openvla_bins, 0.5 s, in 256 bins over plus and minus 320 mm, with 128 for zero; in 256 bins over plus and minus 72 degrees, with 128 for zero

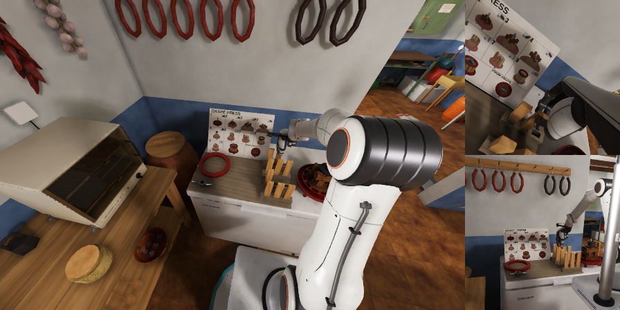R 280 -22 903, 0 69 72, 21 -71 67, 8, tips 22 53 176, 33 83 178, 8 82 177, -14 60 80, -31 59 72. Base. Head 12 46. Camera 1636, 0 -69 -72

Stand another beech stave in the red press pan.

133 114 111 128 128 128 0 128 127 128 128 128 128 128 128 128 128 128 128 128 128 128 128 128 128 128 128
